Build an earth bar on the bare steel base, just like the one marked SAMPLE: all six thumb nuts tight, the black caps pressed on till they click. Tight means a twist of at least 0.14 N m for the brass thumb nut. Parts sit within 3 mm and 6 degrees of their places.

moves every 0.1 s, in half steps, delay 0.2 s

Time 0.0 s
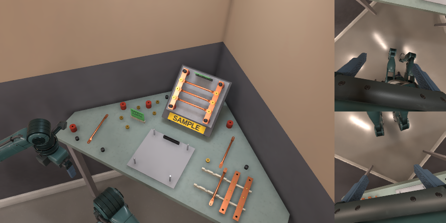C551 R467727313501600499415501553110e515707265 L411723363499600499585500447110e348702344

hold
R500498500 L500498500
R500490500e500490500 L500490500e500490500
R500478500e500478500 L500480500e500478500
R500468500e500468500 L500470500e500468500
R500462500e500462500 L500460500e500462500
R500454500e498456499 L500452500e503456499
R500448500e496454501 L500448500e504454499
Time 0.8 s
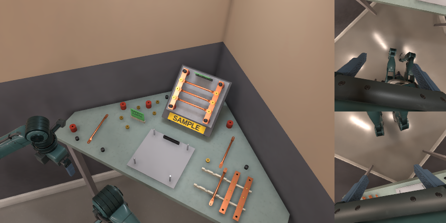C551 R467723313500600499415501553110e514702265 L411719363499600499585500447110e348698344

R500452500e497456501 L500454500e503456499
R500458500e500458500 L500458500e500458500
R500460500e500460500 L500460500e500460500
R500458500e500460500 L500458500e500460500
R500460500e500460500 L500460500e500460500
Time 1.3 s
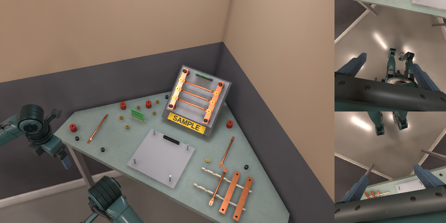C551 R467710313501600499415501553110e514691265 L411706363499600499585500447110e348686343

R500460500e500460500 L500460500e500460500
R500460500e500460500 L500460500e500460500
R500462500e500460500 L500462500e500460500
R500464500e502462501 L500464500e497462501
R500460500e500460500 L500460500e499460502
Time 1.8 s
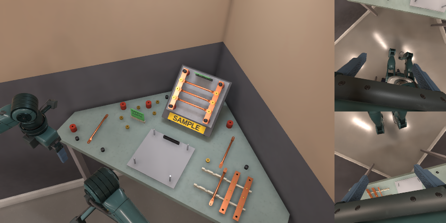C551 R467699313501600499415501553110e514680265 L411695363499600499585500447110e348675343

R500458500e500458500 L500458500e500458500
R500458500e500458500 L500458500e500458500
R500460500e500458500 L500458500e500458500
R500458500e500458500 L500458500e500458500
R500460500e500458500 L500460500e500458500
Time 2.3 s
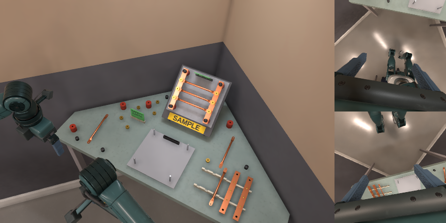C551 R467688313501600499415501553110e514669265 L411684363499600499585500447110e348664343

R500458500e500458500 L500460500e500458500
R500458500e500458500 L500460500e500458500
R500458500e500458500 L500458500e500458500
R500464500e502460501 L500462500e497460501
R500472500e504464499 L500472500e495464503
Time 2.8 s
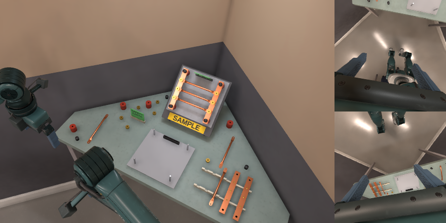C551 R468677313501600499415501553110e514657265 L411673363499600499585500447110e348653343

R500482500e504476499 L500482500e495476503
hold
hold
hold
hold
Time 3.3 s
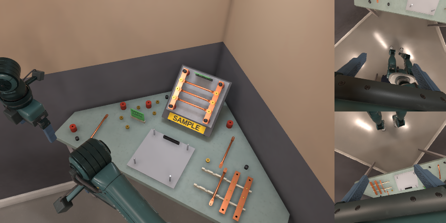C551 R467671313501600499415501553110e515650265 L411666363499600499585500447110e347645344

L500498500
B504500500
B513500501
B523501502
B533501503
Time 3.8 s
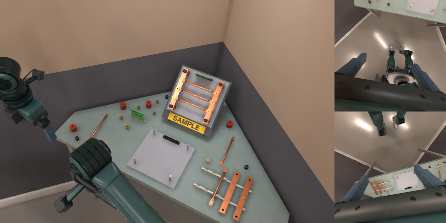C551 R468671313501600499415501553110e515650266 L412666363499600500585500447110e348645344

B541501504
R501500503 B549501505
B556502505
B561502506
B565502506
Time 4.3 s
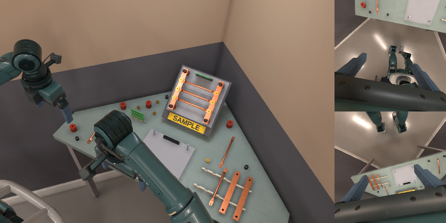C551 R477671332501600499414501552110e524650283 L421666381499600500586500449110e356645359

B568502507
B570502507
B569502506
B567502506
B564502506
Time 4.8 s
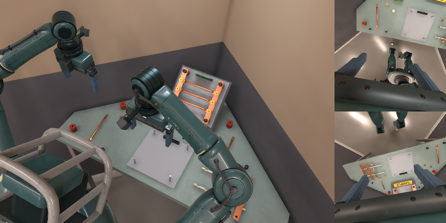C551 R493671366501600499413501550110e541650317 L435666413499600499587500451110e371645389

B560502506
B554502505
B547502504
B539501504
B530501503
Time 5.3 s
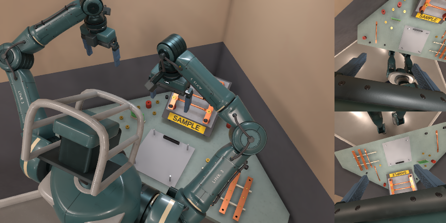C551 R507671396501600499412501548110e556650349 L448666442499600499588500452110e385645417

B521500502
B511500501
hold
hold
hold
